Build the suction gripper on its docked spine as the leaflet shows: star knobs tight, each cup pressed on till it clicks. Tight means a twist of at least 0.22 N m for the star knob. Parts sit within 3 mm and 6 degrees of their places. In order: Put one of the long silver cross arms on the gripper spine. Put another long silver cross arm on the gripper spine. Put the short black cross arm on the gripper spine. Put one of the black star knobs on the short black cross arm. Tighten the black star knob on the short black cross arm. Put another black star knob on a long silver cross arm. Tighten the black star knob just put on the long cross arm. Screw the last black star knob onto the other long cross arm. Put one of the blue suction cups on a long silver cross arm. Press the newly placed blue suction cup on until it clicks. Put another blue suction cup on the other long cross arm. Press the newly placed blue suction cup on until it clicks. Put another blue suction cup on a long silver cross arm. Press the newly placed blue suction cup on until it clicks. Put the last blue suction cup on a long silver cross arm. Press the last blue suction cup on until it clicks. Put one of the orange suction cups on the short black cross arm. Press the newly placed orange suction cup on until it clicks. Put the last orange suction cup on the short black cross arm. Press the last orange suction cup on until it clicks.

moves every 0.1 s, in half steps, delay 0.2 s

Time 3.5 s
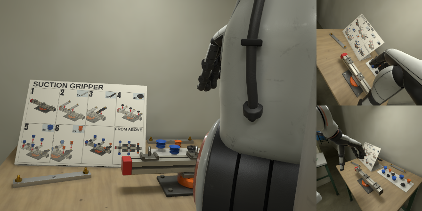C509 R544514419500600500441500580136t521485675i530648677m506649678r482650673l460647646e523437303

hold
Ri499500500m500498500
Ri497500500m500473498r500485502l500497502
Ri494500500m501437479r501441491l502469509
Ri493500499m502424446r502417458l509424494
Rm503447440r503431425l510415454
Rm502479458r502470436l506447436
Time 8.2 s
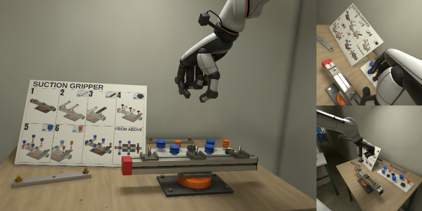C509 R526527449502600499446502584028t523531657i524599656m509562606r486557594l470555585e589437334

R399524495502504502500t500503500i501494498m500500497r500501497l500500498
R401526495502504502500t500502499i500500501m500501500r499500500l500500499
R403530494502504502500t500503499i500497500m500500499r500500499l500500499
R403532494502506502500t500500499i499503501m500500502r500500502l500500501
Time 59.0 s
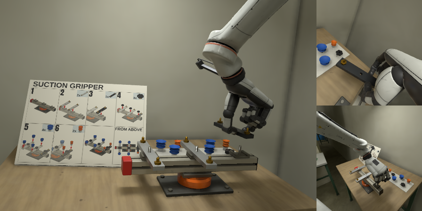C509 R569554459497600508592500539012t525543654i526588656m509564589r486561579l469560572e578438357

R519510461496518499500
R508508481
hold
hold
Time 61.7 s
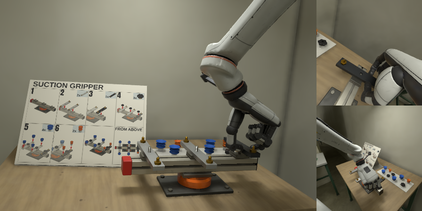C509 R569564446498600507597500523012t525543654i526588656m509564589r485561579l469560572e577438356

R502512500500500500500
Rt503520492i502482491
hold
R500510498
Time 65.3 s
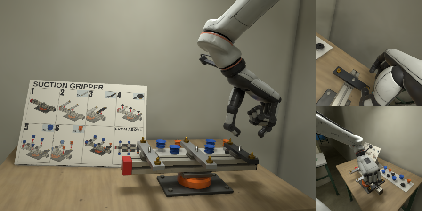C509 R569548445500600500598500522054t524517672i520622676m509562605r486557594l470556584e580437352

Rt498485499
Rt497494499
hold
hold
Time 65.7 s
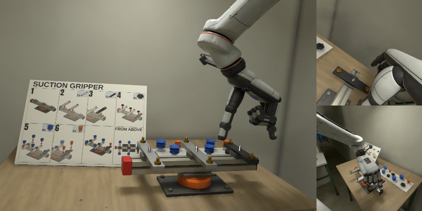C509 R569548445500600500598500522097t522486676i521648676m509562605r486557594l469555584e580437352

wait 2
R504498511t500502501i500490502
R505498526t500508501i500484502
R505498542t500511501i500483501
R507500555t500513501i500487500
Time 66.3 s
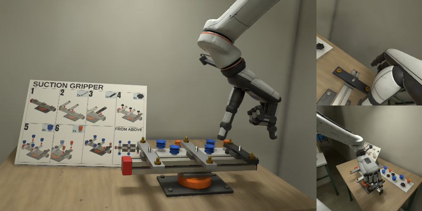C509 R569548447500600500598500522095t521485676i521642677m509562605r486557594l469555584e579437353

R509500563500498500500i500487500
R509500565500496500500i500486500
R509500565502492500500t500503498i500487500
R508500567502486500500t500509499i500488500
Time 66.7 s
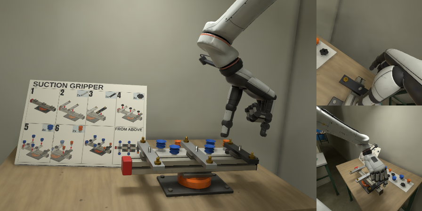C509 R570548457500600499597500523072t522500678i521625678m509562605r486557594l469555584e577439361

R510500568502484500500t500511500i500488500
R510502568504484501500t500512500i500488500
R509504565504484501500t500512500i500496500
R509506565504484499500t500511500i500496500m499500501
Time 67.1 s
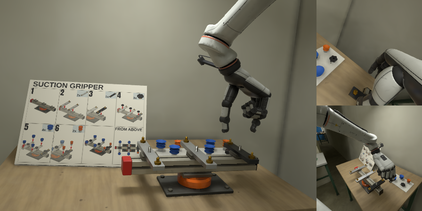C509 R572549473500600498595501531055t522508676i521607678m509562605r486557594l469555584e574441370

R509508565504484499500t500512500
R507510565502484500500t500511500
R509512565502482500500t500506500i499500500
R509516563504482501500t500507499i500490499m500500499r500500499l501500499
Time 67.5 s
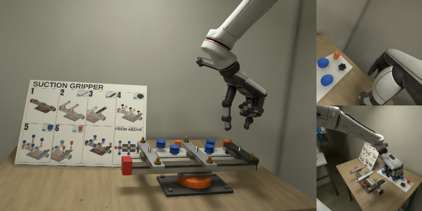C509 R574550487500600499591500542037t522522677i522601678m509561605r486557594l469555584e573445379

R509522561504484501500t500501500i500499500m500501500r499500500l501500500
R508528557504486501500t500503500i500497500r499500500
R507536553504486501500t500502500i500504500m500500501r500500501
R506542546502488500500
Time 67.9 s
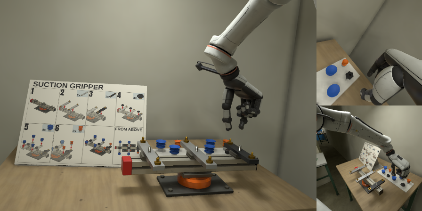C509 R576555504500600499584501555027t521531676i522597678m509562605r486557593l470555584e573451391

R503548535
R501550523504498499500
R502540511
R502528500
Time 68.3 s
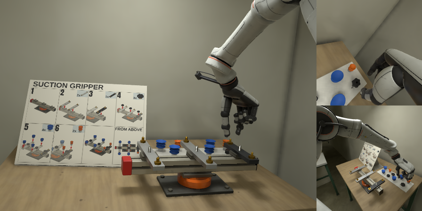C509 R578564513500600498580501560026t522533676i522599678m509562606r486557594l470555584e573456398

R500514498
hold
hold
hold
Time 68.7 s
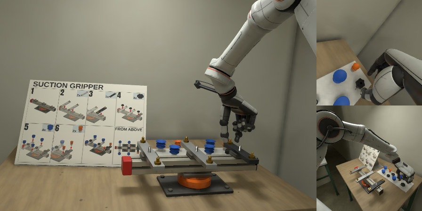C509 R578571515500600500580500560026t522533676i522599678m509562606r486557594l470555584e572459401

hold
hold
R501496496
hold
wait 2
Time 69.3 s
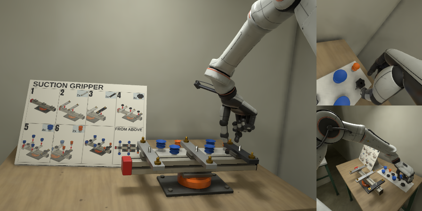C509 R578571514501600500580500560026t522533676i522599678m509562606r486557594l470555584e572459400

R500514502
R497530505
R499542504
R500540500
R500534498
